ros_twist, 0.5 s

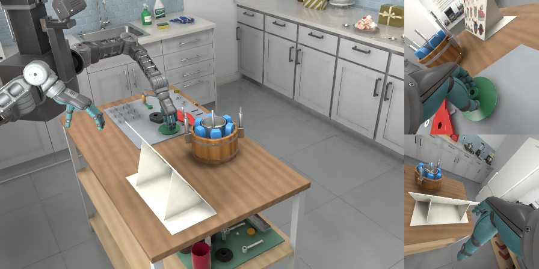R 401 -400 394, 0 0 -100, 98 17 0, 96, tips 15 -12 123, 21 106 124, 4 106 125, -13 107 122. L 465 233 36, 0 0 -100, -69 72 0, 36, tips 15 -21 125, 24 -71 126, 7 -72 125, -10 -40 66. Base. Camera 1088 -1455 1035, -22 83 -51, 97 23 -6

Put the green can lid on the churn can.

right_twist: {linear: {x: 0.000, y: 0.000, z: 0.000}, angular: {x: 0.00, y: 0.00, z: 0.00}}
right_gripper: {position: 0.096}
right_thumb: {thumb_x: 0.000, thumb_y: 0.000, thumb_z: 0.000}
right_index: {index_x: 0.000, index_y: 0.000, index_z: 0.000}
right_middle: {middle_x: 0.000, middle_y: 0.000, middle_z: 0.000}
right_ring: {ring_x: 0.000, ring_y: 0.000, ring_z: 0.000}
left_twist: {linear: {x: 0.000, y: 0.000, z: 0.000}, angular: {x: 0.00, y: 0.00, z: 0.00}}
left_gripper: {position: 0.024}
left_thumb: {thumb_x: 0.000, thumb_y: -0.004, thumb_z: 0.000}
left_index: {index_x: 0.000, index_y: 0.006, index_z: -0.001}
left_middle: {middle_x: 0.000, middle_y: 0.016, middle_z: 0.000}
left_ring: {ring_x: 0.000, ring_y: 0.000, ring_z: 0.000}
cmd_vel: {linear: {x: 0.000, y: 0.000}, angular: {z: 0.000}}
